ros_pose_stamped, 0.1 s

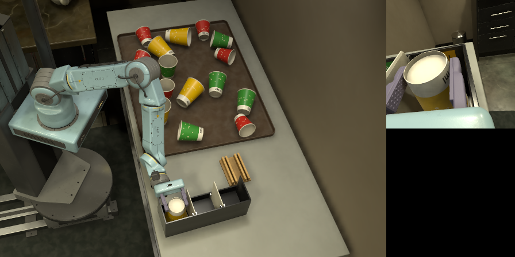R 633 -290 946, 57 -82 -1, -82 -57 0, 59. Base. Camera 831 -904 2335, -12 56 -82, 96 29 5
pose: {position: {x: 0.6328, y: -0.2897, z: 0.9462}, orientation: {x: 0.628, y: -0.329, z: 0.625, w: 0.327}}
gripper: {position: 0.0587}
base: {forward: 0.0000, left: 0.0000, turn_left: 0.000}

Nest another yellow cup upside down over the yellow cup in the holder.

pose: {position: {x: 0.6332, y: -0.2895, z: 0.9395}, orientation: {x: 0.629, y: -0.329, z: 0.624, w: 0.327}}
gripper: {position: 0.0578}
